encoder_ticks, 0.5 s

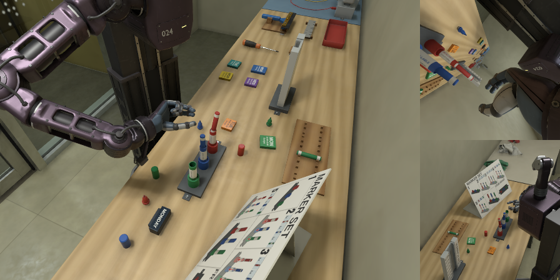R joints 13 75 -49 116 -16 51 -26, 331 -126 220, 60 80 -5, -80 60 -3, 32, tips 12 17 104, 20 61 105, 5 61 105, -8 34 55, -18 32 50. Torso joints 727. Base. Camera 746 -457 695, -49 48 -73, 68 73 2
2200,2902,1488,3369,1864,2632,1750,32,12,17,104,20,61,105,5,61,105,-8,34,55,-18,32,50,727,0,0,2048

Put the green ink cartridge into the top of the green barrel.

2201,2902,1488,3371,1864,2630,1751,32,12,17,105,20,61,105,5,61,105,-8,34,55,-18,32,50,727,32,35,2187
